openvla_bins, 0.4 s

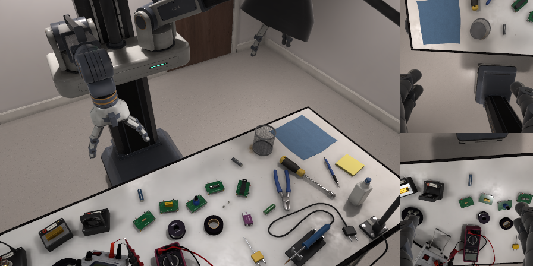R -222 29 803, 3 72 69, 89 -34 31, 126, tips 0 -75 146, 12 74 147, -12 74 147. L 243 -297 997, 3 72 69, -88 34 -32, 121, tips 0 70 146, 12 -69 147, -12 -69 147. Camera 877, -3 -72 -69

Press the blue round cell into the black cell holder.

68 144 114 129 149 148 255 128 128 128 128 128 128 128 128 128 81 176 126 128 129 129 185 128 121 128 128 139 128 128 139 128
